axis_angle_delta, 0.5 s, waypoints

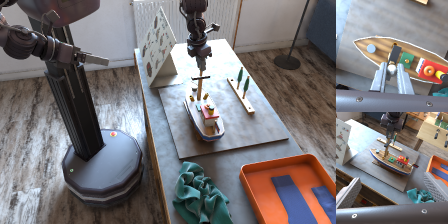R 407 -178 483, 34 79 -52, 94 -22 28, 110. L 550 232 281, 9 18 -98, 89 -45 0, 17. Base. Camera 1011 -621 945, -43 58 -69, 81 59 -1

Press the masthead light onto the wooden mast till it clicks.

right position: 0.0 0.0 0.0; rotation: -0.71 -0.69 0.12 0.1
left position: 0.1 0.0 -0.4; rotation: 0.98 0.19 0.06 0.5; gripper: 2.8
base: 0.0 0.0 0.0
